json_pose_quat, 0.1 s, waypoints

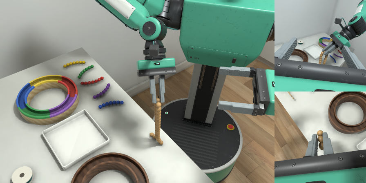R 518 -158 251, 59 26 -76, 41 -91 1, 13. L 561 11 388, 7 -100 -7, -100 -7 2, 110. Camera 1060 -54 835, -67 -21 -71, -29 96 -1
{"right": {"position": [0.518, -0.158, 0.251], "rotation": [0.068, -0.918, -0.197, -0.338], "gripper": 0.013}, "left": {"position": [0.561, 0.011, 0.388], "rotation": [0.471, 0.540, -0.494, 0.492], "gripper": 0.110}}

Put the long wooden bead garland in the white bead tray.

{"right": {"position": [0.534, -0.238, 0.307], "rotation": [0.033, -0.929, -0.105, -0.352], "gripper": 0.000}, "left": {"rotation": [0.471, 0.540, -0.494, 0.493]}}
